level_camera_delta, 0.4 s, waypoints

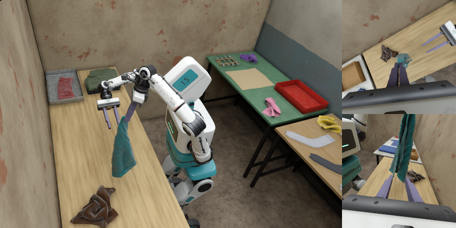R -212 1059 1071, 37 44 -82, -90 -5 -43, 44. L -115 843 912, -32 94 -13, -7 12 99, 4. Base. Camera 2134, 7 66 75, 99 -11 0

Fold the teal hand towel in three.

R500500450497484493492 L500499500500500500496 B500500500
